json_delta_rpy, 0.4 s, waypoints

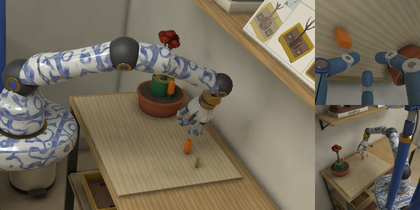R 593 150 113, -24 40 -89, -41 78 46, 28, tips 0 -22 147, 19 11 147, -19 11 147. Base. Camera 440 -1360 1071, 2 86 -51, 99 6 14

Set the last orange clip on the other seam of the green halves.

{"arm": {"position": {"x": 15.5, "y": -41.1, "z": -16.4}, "rotation": {"roll": 0.8, "pitch": 0.4, "yaw": -2.6}, "thumb": {"thumb_x": 0.0, "thumb_y": -0.2, "thumb_z": 0.1}, "index": {"index_x": -0.1, "index_y": 0.0, "index_z": 0.0}, "middle": {"middle_x": -0.1, "middle_y": 0.2, "middle_z": 0.0}}}
